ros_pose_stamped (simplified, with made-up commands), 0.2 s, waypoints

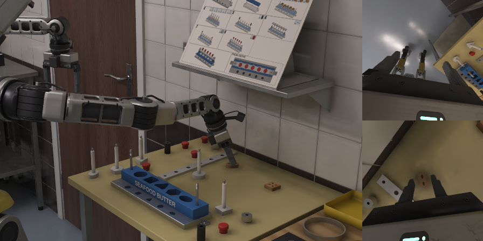R 543 -619 31, 19 -34 -92, -87 -50 0, 42. L 401 -48 248, 0 0 -100, 0 -100 0, 110. Base. Camera -1106 -1205 757, 86 40 -32, 43 -90 0
right_pose: {position: {x: 0.5429, y: -0.6191, z: 0.0311}, orientation: {x: 0.848, y: -0.490, z: 0.172, w: 0.100}}
right_gripper: {position: 0.0422}
left_pose: {position: {x: 0.4010, y: -0.0483, z: 0.2481}, orientation: {x: 1.000, y: 0.001, z: 0.000, w: 0.000}}
left_gripper: {position: 0.1100}
base: {forward: 0.0000, left: 0.0000, turn_left: 0.000}

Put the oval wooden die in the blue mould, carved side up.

right_pose: {position: {x: 0.5460, y: -0.6232, z: 0.0211}, orientation: {x: 0.848, y: -0.490, z: 0.173, w: 0.100}}
left_pose: {position: {x: 0.4009, y: -0.0482, z: 0.2481}, orientation: {x: 1.000, y: 0.001, z: 0.000, w: 0.000}}
